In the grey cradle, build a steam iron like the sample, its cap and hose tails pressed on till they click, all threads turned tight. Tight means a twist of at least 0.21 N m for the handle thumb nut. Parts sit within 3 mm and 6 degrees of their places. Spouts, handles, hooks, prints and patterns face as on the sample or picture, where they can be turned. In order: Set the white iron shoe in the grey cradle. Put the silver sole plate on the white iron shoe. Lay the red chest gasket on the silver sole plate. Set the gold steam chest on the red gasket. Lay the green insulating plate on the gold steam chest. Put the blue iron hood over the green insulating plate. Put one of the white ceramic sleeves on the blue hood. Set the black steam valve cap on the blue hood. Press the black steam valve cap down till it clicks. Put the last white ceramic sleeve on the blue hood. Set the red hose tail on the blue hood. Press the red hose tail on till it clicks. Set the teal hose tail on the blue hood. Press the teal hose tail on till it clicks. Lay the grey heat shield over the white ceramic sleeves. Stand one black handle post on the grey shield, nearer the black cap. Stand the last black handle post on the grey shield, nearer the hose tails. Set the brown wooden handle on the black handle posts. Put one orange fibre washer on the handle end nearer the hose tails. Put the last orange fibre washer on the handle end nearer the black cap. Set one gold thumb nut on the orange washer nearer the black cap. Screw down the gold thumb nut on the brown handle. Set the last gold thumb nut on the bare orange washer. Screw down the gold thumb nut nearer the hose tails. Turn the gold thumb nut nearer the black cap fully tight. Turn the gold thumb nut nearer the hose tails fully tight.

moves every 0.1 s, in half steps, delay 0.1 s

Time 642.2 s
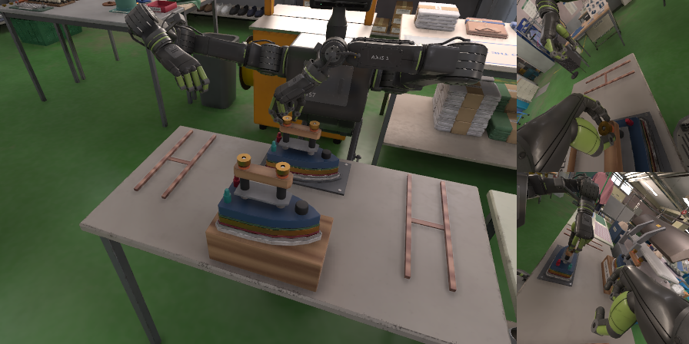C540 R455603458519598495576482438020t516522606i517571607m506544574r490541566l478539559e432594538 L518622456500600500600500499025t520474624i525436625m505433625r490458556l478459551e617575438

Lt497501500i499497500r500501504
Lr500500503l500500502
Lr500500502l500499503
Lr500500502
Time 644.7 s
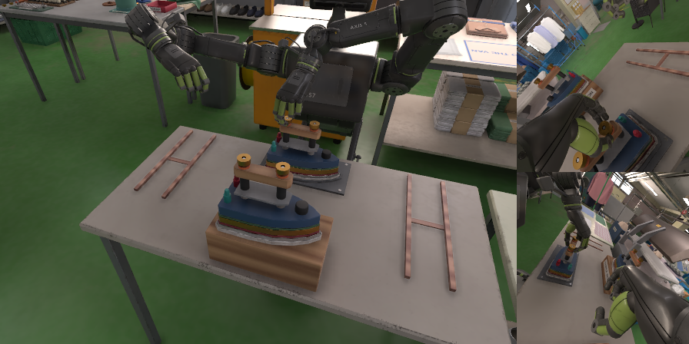C540 R455603458519598495576482438020t516522606i517571607m506544574r490541566l478539559e432595538 L518623456501600500564500577024t515474624i524433625m506436625r490460566l478461559e607553457

Li500503501m500499500
Li500504500
Li500506500
L504498502501502502500i500506500
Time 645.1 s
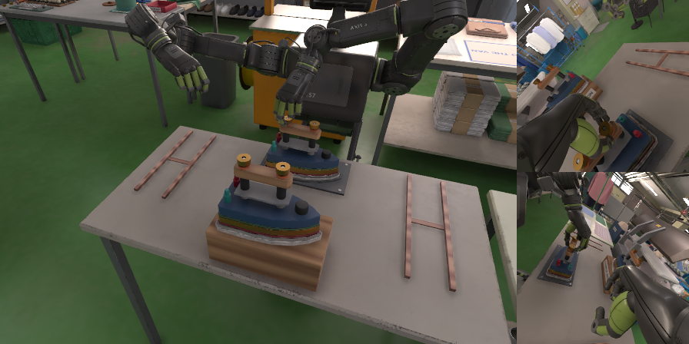C540 R455603458519598495576482438020t516522606i517571607m506544574r490541566l478539559e432595538 L518623456501600500565499576025t515476624i524437626m507436626r490460566l478461559e607553456

L503498501501510502500t500494499i499503499m500504499
L503500501500526500500t502479495i498509496m499511496r500499498l501500498
L504500502500536500500t503467488i497516493m499516492r500500497
L504498502500538500500t502473491i498514494m499512494l501499497
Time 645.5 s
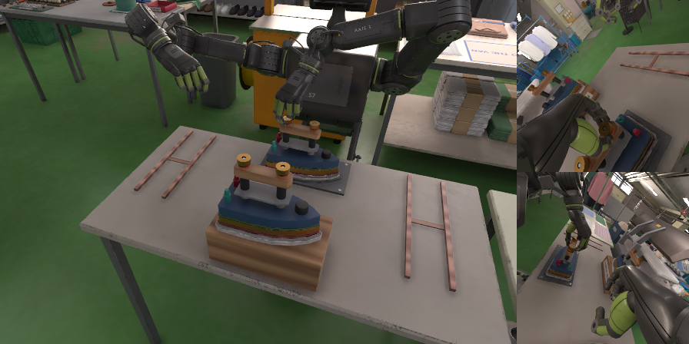C540 R455603458519598495576482438020t516522606i517571607m506544574r490541566l478539559e432595538 L518623456500600500574500568019t516473624i524438625m506439625r490459564l479461558e609555454

L502498503500538500500t501475491r500500497
L502498503500540500500t500473490i497517494m500512495r500500497l501500498
L501496502500540500500t500470488i497518493m500514494l500500498e519528473
L502496503501540502500t498468486i497519492m500514493r500500497l500500498
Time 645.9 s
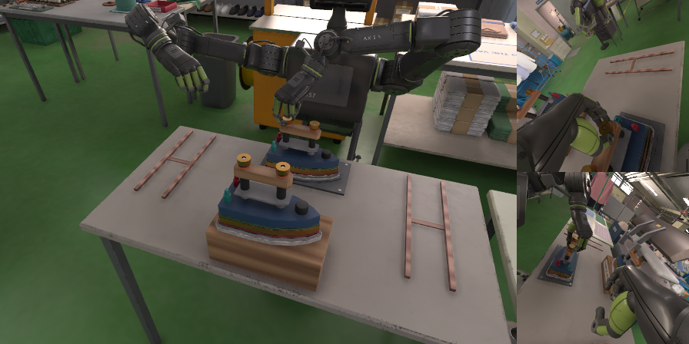C540 R455603457519598495576482438020t516522606i517571607m506544574r490541566l478539559e432595538 L518623456500600500590500544017t520471623i524438625m505440624r490460561l479460555e614561447

L500498504501538502500l500500498
L500498504500540500500t494469486r500499497l500499498
L501496506500540500500
L501496506501540502500t490470487m501511494l500499498
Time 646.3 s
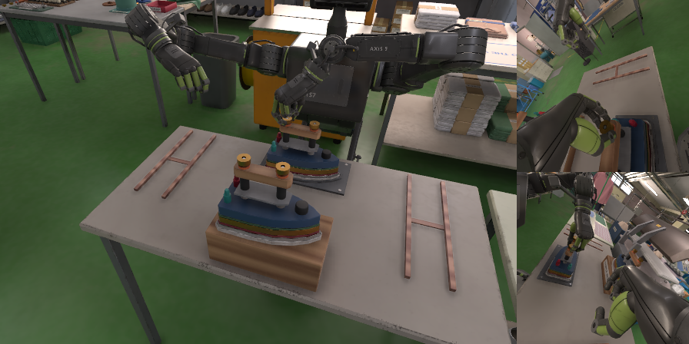C540 R455603457519598495576482438020t516522606i517571607m506544574r490541566l478539559e432594538 L518623456500600500599500517014t524470623i525438625m505443623r490459558l479460553e617569442

L501496506501534502500t488470487r499499499
hold
Lt486470487i496518493r500499499l500499499
hold
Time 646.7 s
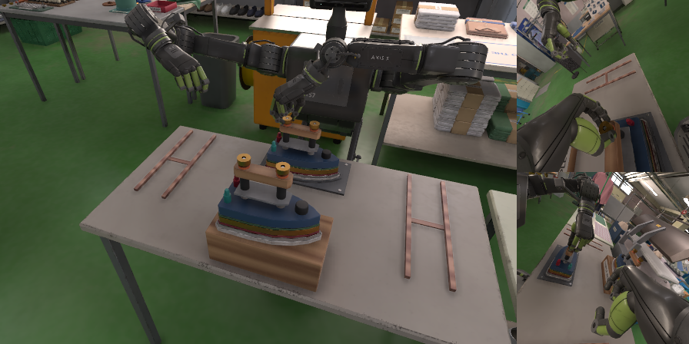C540 R455603458519598495576482438020t516522606i517571607m506544574r490541566l478539559e432595538 L517622456499600500600501500014t524470623i525439625m506441624r490458557l478459551e617575438

Lt486470486r500498499
Lt494485495i499509497m500507497r500499500
Lt501500500i501500500m500501500r500501501l500501500
Lt500502500i501498500m500498500
Lt499504500i500496500m500496500
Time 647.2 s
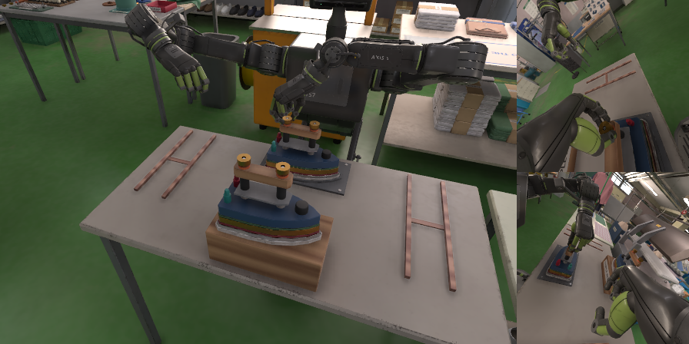C540 R455603458519598495576482438020t516522606i517571607m506544574r490541566l478539559e432594538 L517622456499600500600501500017t525471623i525438625m506440624r490458557l478458551e617575438

Lt496506500i499493500m500492500r500501502l500500501
Lt492506501i499493500m500491501r500500504l501501503
Lt493503501r500501503l501502506
Lt495500501i500499500m501497501r500501506
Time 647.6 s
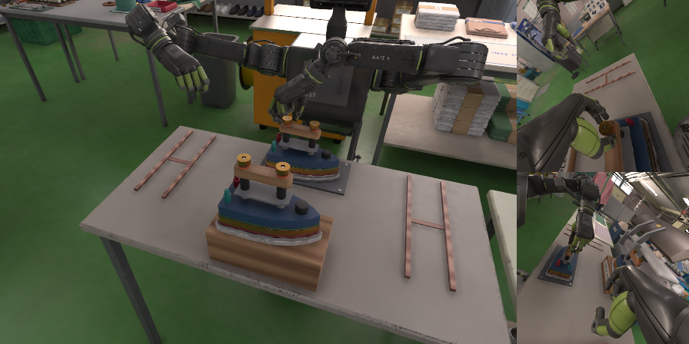C540 R455603458519598495576482438020t516522606i517571607m506544574r490541566l478539559e432594538 L518622456499600500600501499031t520477624i524430625m506431625r490459559l478460553e617575438

Lt497499500
Lr500500504l500500502
Lt499500500
Lr500500502l500500502
hold
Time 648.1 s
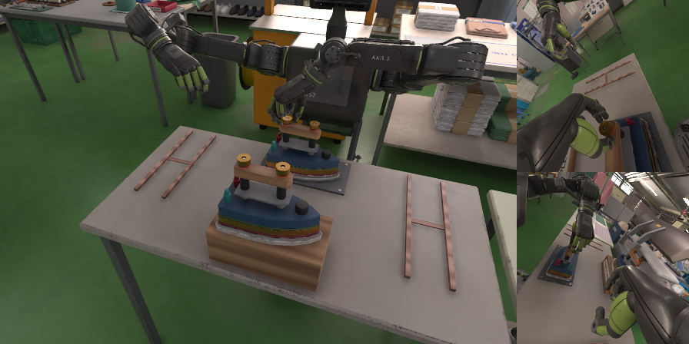C540 R455603458519598495576482438020t516522606i517571607m506544574r490541566l478539559e432594538 L518622456500600500600500499032t515477624i524430625m507429625r490460566l478461559e617575438

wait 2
L503498501500482500500e497476515
L503498501500450500500
L502498503500428500500
L502498503500422500500i500499500
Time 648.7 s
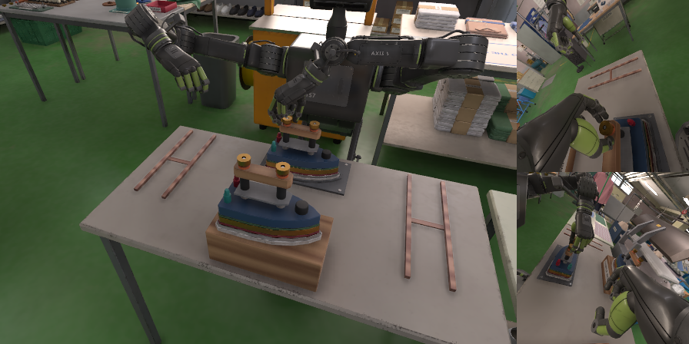C540 R455604457519598495576482438020t516522606i517571607m506544574r490541566l478539559e432595538 L518623456500600501599500516032t515477624i524430625m507429625r490460566l478461559e617570441

L501498502500420500500e460426563
L503498501498420501500
L503498501498438501500
L503498501500470500500
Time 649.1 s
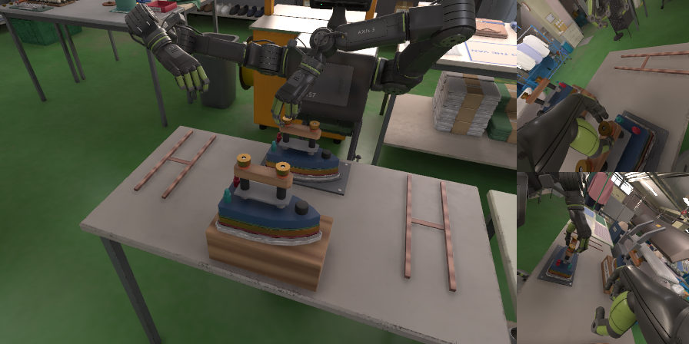C540 R455603458519598495576482438020t516522606i517571607m506544574r490541566l478539559e432594538 L518623456500600500574500568032t515477624i524429625m507429625r490460566l478461559e610555454

L503498501500492500500
L504498500
L503498501
Lt500496500i500504500m500505500
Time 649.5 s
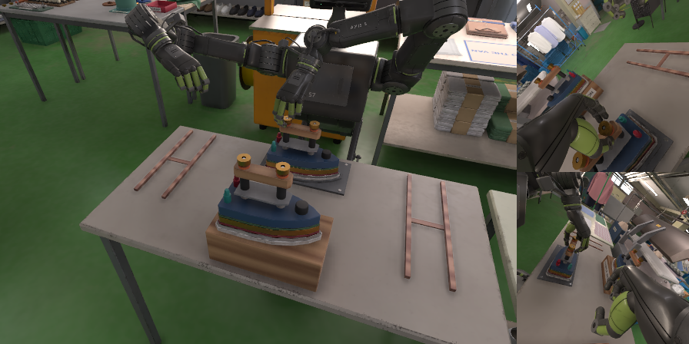C540 R455603457519598495576482438020t516522606i517571607m506544574r490541566l478539559e432594538 L518623456500600500564500577032t515477624i524429625m507429625r490460566l478461559e607552457

hold
Lt499496500i500504500m500506500
L502498499500502500500t499501500i500504500m500506500
Lt500501500i500504500m500506500
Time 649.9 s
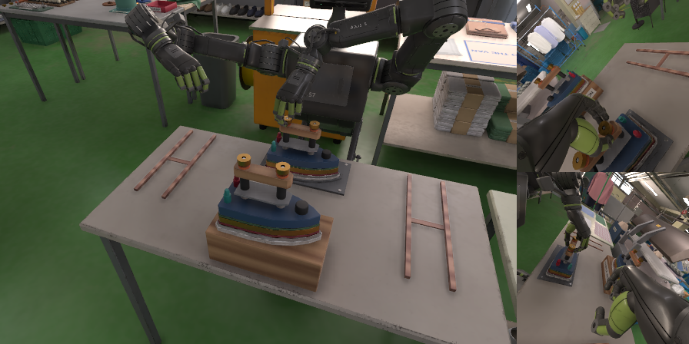C540 R455603458519598495576482438020t516522606i517571607m506544574r490541566l478539559e432594538 L518623457500600500564500577025t515474624i524433625m507434626r490460566l478461559e607552457

Li500504500m500506500
Li500504500m500500499
Li500504500
L504498502500502500500
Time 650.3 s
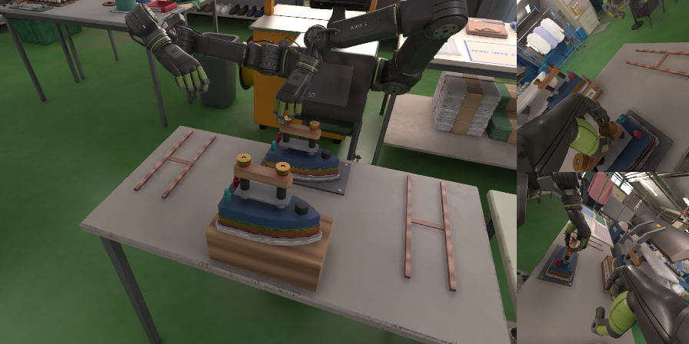C540 R455603457519598495576482438020t516522606i517571607m506544574r490541566l478539559e432594538 L518623456500600500564500576023t515476624i524438625m507438626r490460566l478461559e607553456

Lt501485497i498506498m499509497r500499498l501500499
L504498502500510500500t502474492i497511496m499515495r500500497l501500497
L504498502500524500500t502476493
L503498501501534502500t503474491i498513495m499514494r500500497l501500497
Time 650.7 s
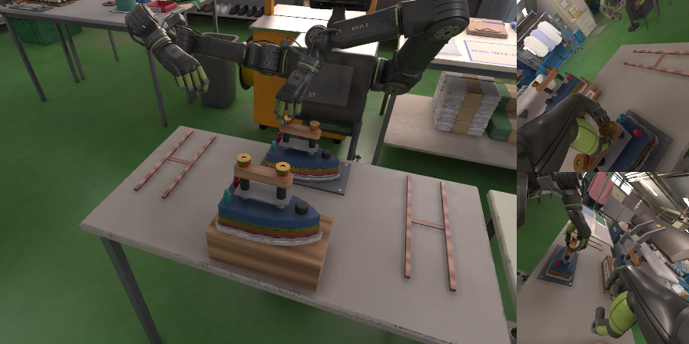C540 R455603458519598495576482438020t516522606i517571607m506544574r490541566l478539559e432594538 L518623456500600500569500573019t515473624i523438625m506439625r491460564l479461557e608553456

L502498503501540502500t502473490i498515494r500500497e524526474
L502498503500540500500t501469488i498517493m499515493l500500498
L502498503500540500500t500466486i497519492m500515492r500500497l500500498
L502498503502540499500t498466485i497520492m500516492l500500498
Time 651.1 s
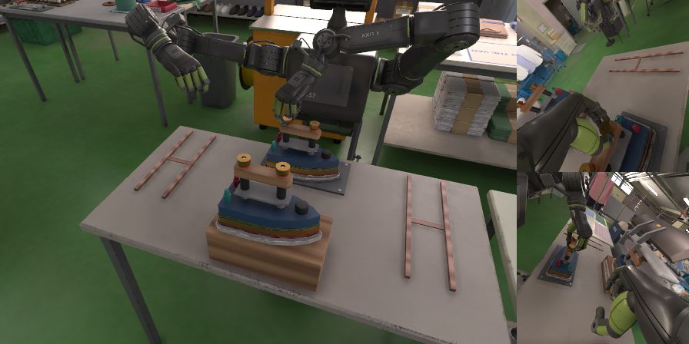C540 R455603457519598495576482438020t516522606i517571607m506544574r490541566l478539559e432595538 L518623456500600500586500550017t519472624i524438625m505441625r491460561l479461555e613559450

L502498503502538499500r499500497l500499498
L500498504500538500500t495467485r499499498
L502498503501540502500
L502496503501542502500t492468486i497520492r500499499l500499499
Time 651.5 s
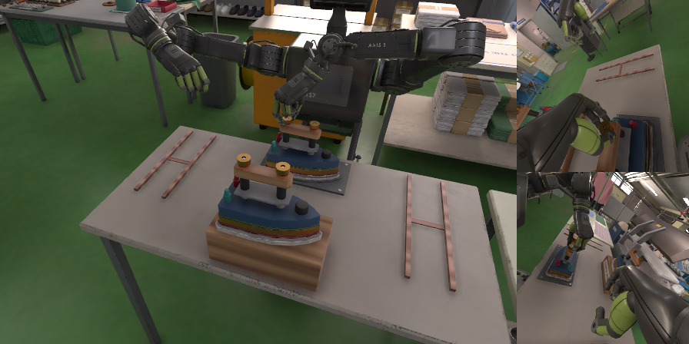C540 R455603457519598495576482438020t516522606i517571607m506544574r490541566l478539559e432595538 L518623456500600500597500524014t523470623i523438625m503444624r490460558l479460552e616566443

L500496504500540500500e500536477
L501496506500532500500t488469486m502512493r500499499l500499499
Lt485469486l500499499
L502496508502506499500
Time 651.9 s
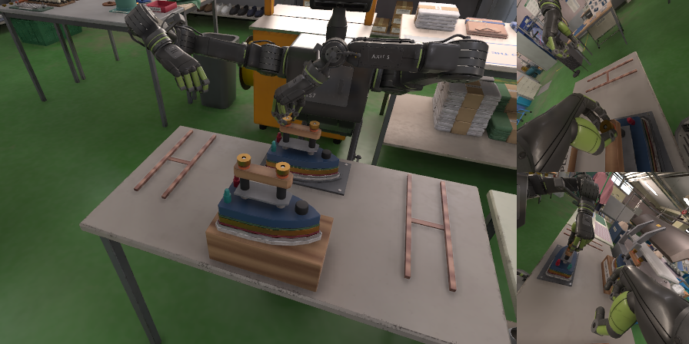C540 R455603457519598495576482438020t516522606i517571607m506544574r490541566l478539559e432595538 L518623455500600500600500501012t527469623i523437625m504446623r490459557l478459551e617574439

Lt482469485i497521491m501510494r500499499
hold
Lt491484495i499511496m501505497
Lt501500500i501500500m501500500r500501501
Lt500502500i500498500m500498500
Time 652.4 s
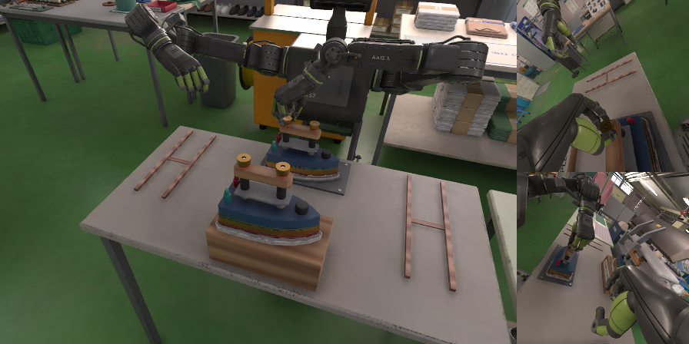C540 R455603457519598495576482438020t516522606i517571607m506544574r490541566l478539559e432595538 L518622455500600500600500500014t527470623i523436625m504445624r490458556l478458551e617574438

Lt499504500i500496500m500496500
Lt495508501i500493500m500487501r500500502l500501501
Lt490508501m500483501r500500504l501503503
Lt491504501i500497500m501485501r500501503l501502505
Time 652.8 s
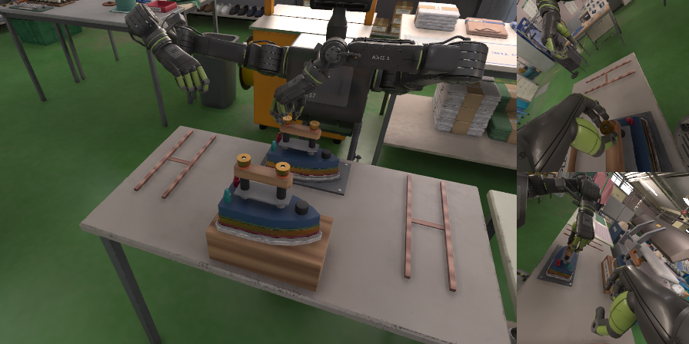C540 R455603458519598495576482438020t516522606i517571607m506544574r490541566l478539559e432595538 L518622456500600501600500499027t525476624i524430626m504437624r490459558l478459551e617575438

Lt493500501m502494501r500501506l500501503
Lt496498500i500501500m502500501l500500502
Lm501503500r500500504l500500502
hold
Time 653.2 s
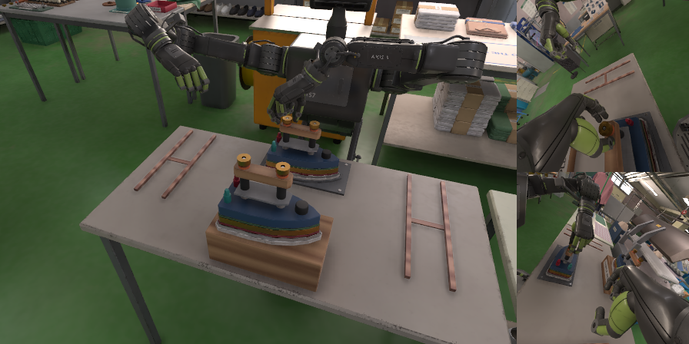C540 R455603458519598495576482438020t516522606i517571607m506544574r490541566l478539559e432595538 L518622456500600501600500499034t516477625i524429626m506428626r490460564l478461556e617575438

Lr500500501l500500502
Lr500500501l500500502
Rt500500501i500501502m500500501
Rt501495509i500508511m499501512 Ll501500502
Rt502483516i501521517m498514534
Rt499472515i505529513m499536546
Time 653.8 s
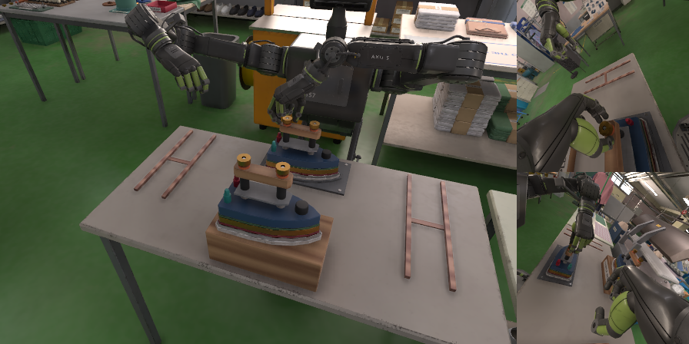C540 R455603458519598495576482438022t517521609i516574612m506543577r490541566l478539559e432595538 L518622456500600501600500499032t516477624i524430626m506429625r490460566l478461559e617575438

Rt500472508i506521506m501557537
Rt499483501i506509501m502549516
Rt498492498i503504499m502529502
Rt498497499
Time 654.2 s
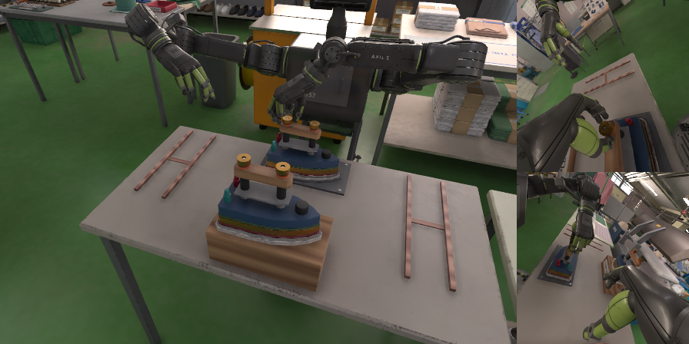C540 R455603457519598495576482438094t517491624i522603625m506596626r490541566l478539559e432595538 L518622456500600501600500499032t516477624i524430626m506429625r490460566l479461560e617575438

Rm500503500
hold
hold
R516500500t500517502i500485501m500489500 L503484501
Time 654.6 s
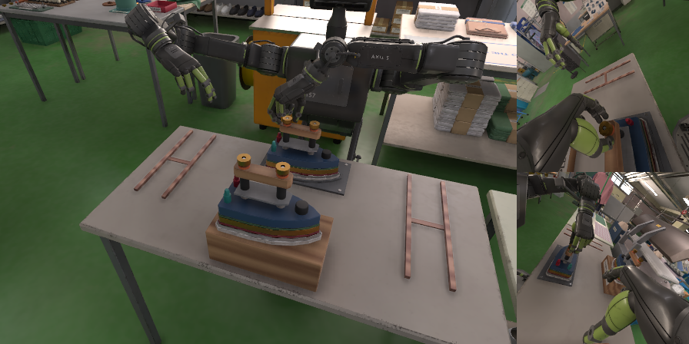C540 R455603457519598495576482438096t515487623i523605624m506606625r490541566l478539559e432595538 L518622456500600501600500499032t516477624i524430626m506429625r490460566l479461560e617575438

R533502497499498503500t500518502i500483502m500488500 L504468500
R557504494500496504500t500515501i500486501m500488500 L519456489501500502500
R577504492500496504500t500511500i500488500m500488500 L540452477502500503500e541500504
R595506488501494506500t500512500i500490500m500488500 L566464459503500505500e568514502
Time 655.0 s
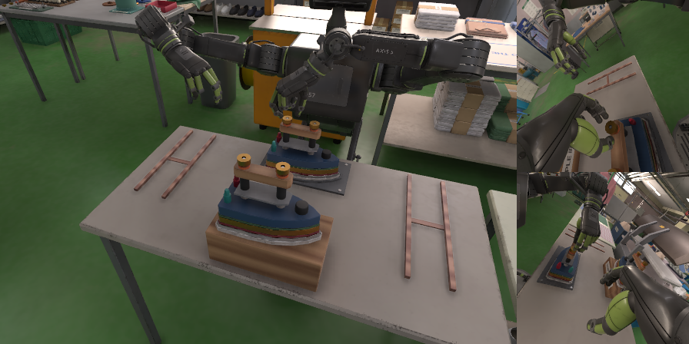C540 R464605456518598496577483439070t515505625i523588626m506593625r490541566l478539559e432594537 L520616455500600501600500499032t516477624i524430626m506429625r490460566l479461560e619574439

R605508490500494507500t500513500i500489500m500488500 L585478448502502508500e587532502
R610508489500494507500t500511500i500490500m500488500 L594488443502502508500
R608508490500494507500t500502500i500495500m500489500e514474464 L594486443503500505500
R608508490500494507500t500502500i500496500m500495500e520466458 L591486442503500505500
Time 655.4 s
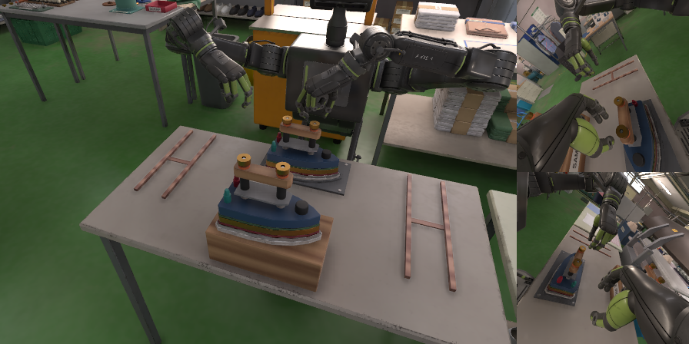C540 R486607454512599497581488443042t515519625i523575626m506577625r490541566l478539559e434591532 L538611443494600503600506499032t516477624i524430626m506430625r490460566l479461560e637580439

R608508490500494507500e525466451 L591488442503500505500
R608510490501494506500t500507499i500495499m500499499r500500498l500500499e529466443 L593488441503500505500
R608508490501492506500t500502499i500498499r499500500l501500500e536462442 L591486442503500505500
R605510490500494507500t500501500i500501500m500499500e542460441 L591486442503500505500
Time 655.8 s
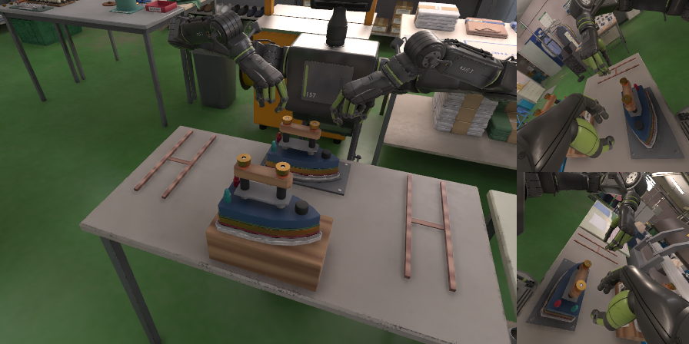C540 R509609451507600498584493447035t515522624i523571625m506573625r490541565l478539559e439584521 L557608430490599505599511499032t516477624i524430626m506430625r490460566l479461560e653589443

R603510491500494507500r500500501l500500501e548462439 L592486444503500505500
R595506493499494505500e548466444 L592486444503500505500
R582506494500496504500e546472452 L589486443503500505500
R555504495499496503500e535480468 L579488449503500505500
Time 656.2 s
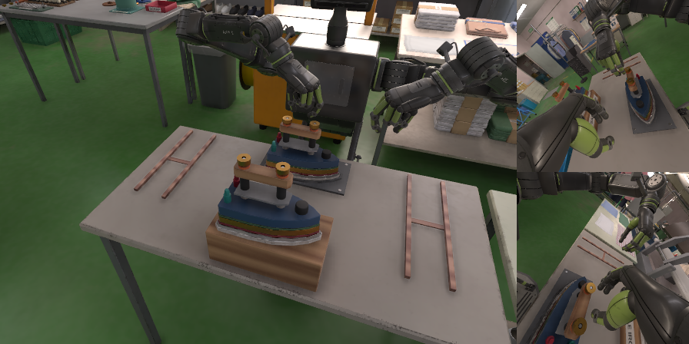C540 R531611449501600498587498451036t515522625i523572625m506573625r490541566l478539560e449575508 L578606417485599508599515499032t516477624i524430626m506430625r490460566l479461560e663595449

R531502498 L568488458502500503500
R514500501 L547490470501502502500
R506498503500500500500 L529492483
L514496492500500500500
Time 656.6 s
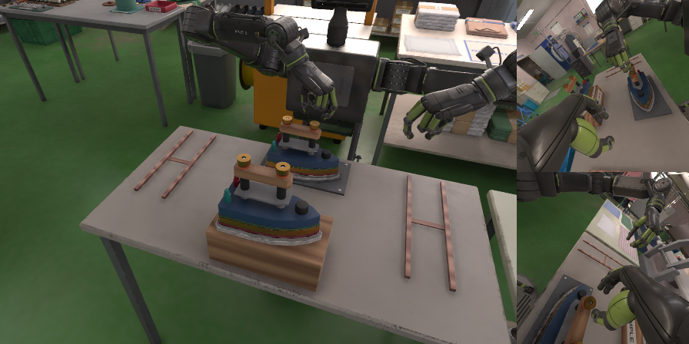C540 R537612448500600498588499452036t515522625i523573625m506573625r490541566l478539560e455572503 L591604408482598509598519499032t516477624i524430626m506430625r490460566l479461560e666598450

hold
hold
hold
hold
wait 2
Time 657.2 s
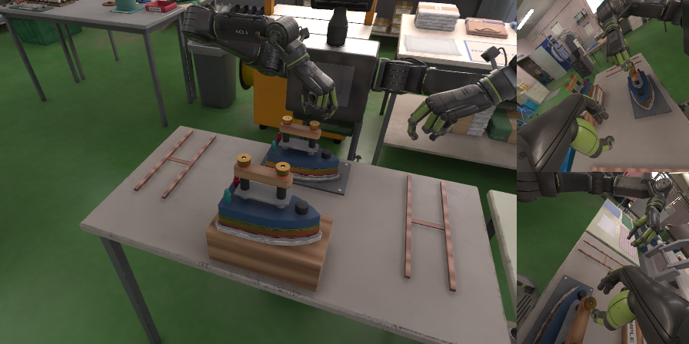C540 R538612448500600498588499452036t515522625i523573625m506573625r490541566l478539560e455572503 L592604407482598509598519499032t516477624i524430626m506430625r490460566l479461560e666598450

R497498502 L496496505
R495498503 L493496504
hold
L499498503
hold
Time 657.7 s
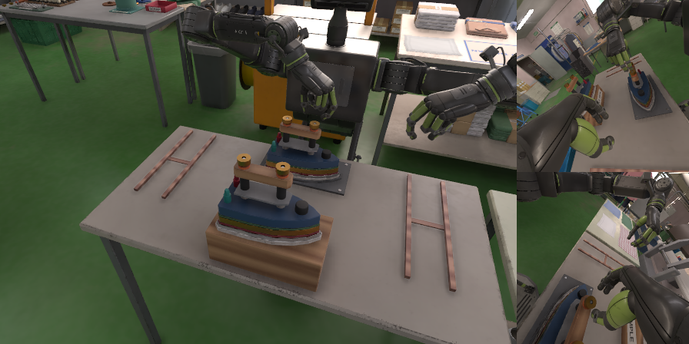C540 R537612448500600498588499452036t515522625i523573625m506573625r490541566l478539560e455572503 L591604408482598509598519499032t516477624i524430626m506430625r490460566l479461560e665598450

R499500503
R499508503
R500520504
R500528504
